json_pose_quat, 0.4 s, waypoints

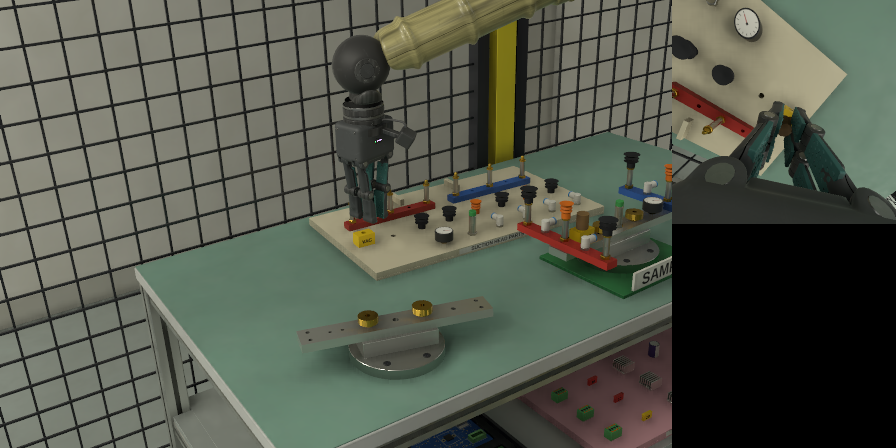R 926 -47 77, 1 0 -100, 21 98 0, 13. Base. Camera 298 936 570, 53 -75 -41, -83 -55 -7
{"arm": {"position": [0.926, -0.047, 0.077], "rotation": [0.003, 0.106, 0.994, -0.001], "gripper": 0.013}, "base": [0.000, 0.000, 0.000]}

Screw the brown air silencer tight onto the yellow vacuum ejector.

{"arm": {"position": [0.930, -0.038, 0.069], "rotation": [0.003, -0.111, 0.994, -0.002], "gripper": 0.000}}
